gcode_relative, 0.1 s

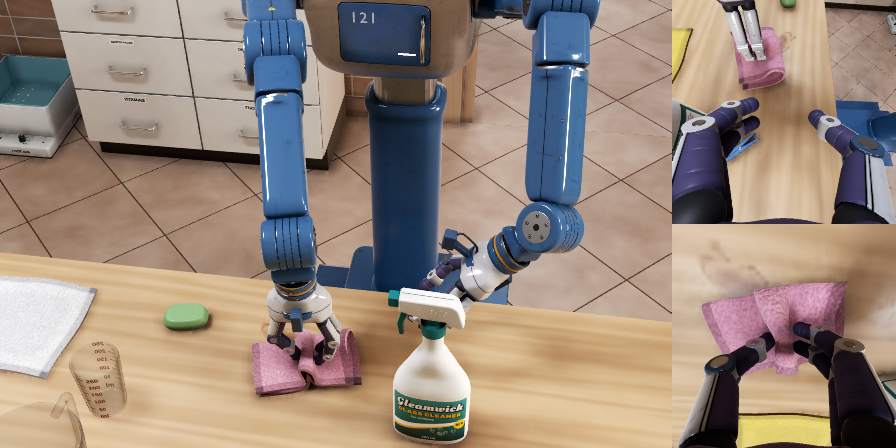R 672 -46 35, -6 3 -100, -14 99 3, 18, tips 0 -18 147, 12 18 148, -12 17 147. L 610 126 105, 0 -71 -71, -100 0 0, 54, tips 0 36 145, 12 -35 147, -12 -35 147. Camera 1586 227 1113, -73 -17 -66, -19 98 -5

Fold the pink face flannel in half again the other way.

T1 G91 G1 X0.0 Y0.0 Z0.0 A0.0 B0.0 C0.0 S2.5
T1 M100 (thumb) 0.0 -4.4 0.4
T1 M100 (index) 0.0 -1.4 0.4
T2 G91 G1 X0.0 Y0.0 Z0.0 A0.0 B0.0 C0.0 S54.6
